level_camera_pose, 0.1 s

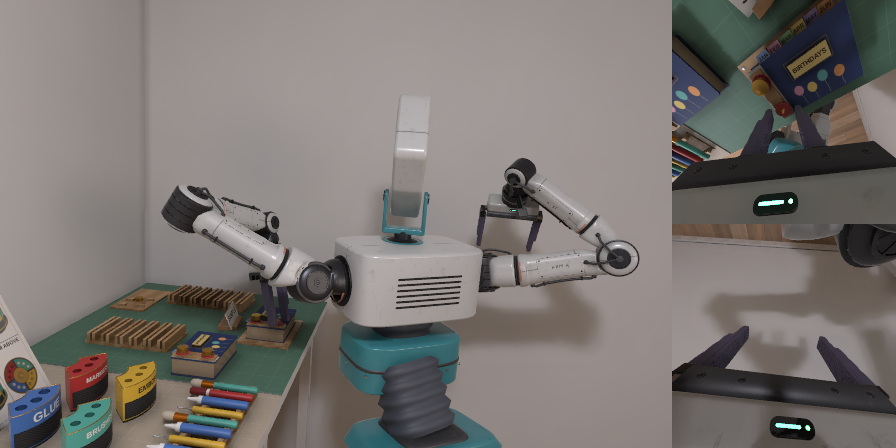R 508 274 1403, 12 82 55, -97 -1 23, 128. L -122 490 1255, 20 97 -14, 55 1 83, 41. Base. Camera 561, 1 17 98, 100 -6 0
R627568601512582555403499523128 L469623564520597486555501583041 B500500500

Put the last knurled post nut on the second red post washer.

L469619564520597486555501584041
